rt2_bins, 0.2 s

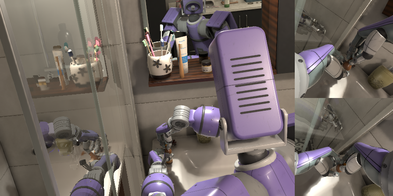R 653 -235 97, 6 -13 -99, 100 -2 7, 8, tips 15 37 124, 21 56 124, 3 63 125, -12 55 122. L 657 -238 53, 12 -94 -33, -99 -10 -6, 25, tips 15 -25 124, 21 -65 125, 4 -65 125, -12 -61 122. Camera -292 635 938, 69 -58 -42, -68 -72 -12

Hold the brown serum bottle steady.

0 129 128 128 128 128 100 255 128 126 130 128 130 129 128 129 130 128 128 128 128 128 128 128 128 128 228 128 128 128 128 128 128 128 128 128 128 128 128
